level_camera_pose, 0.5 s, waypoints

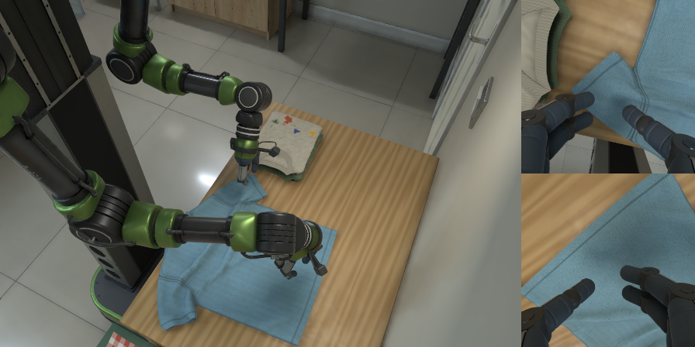R 83 922 414, 0 100 0, -83 0 -55, 26, tips 0 -22 145, 12 21 146, -12 21 146. L -40 941 689, 0 100 0, -28 0 -96, 29, tips 0 23 146, 12 -22 147, -12 -22 147. Base. Camera 1805, 0 81 59, 100 1 0
R521731354500600500417500445026t500500500i500500500m500500500 L490735422500600500472500404029t500500500i500500500m500500500 B500500500

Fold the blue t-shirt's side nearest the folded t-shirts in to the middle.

R542741382500600500417500444026 L489743426500600500469500405029i500499500m500499500
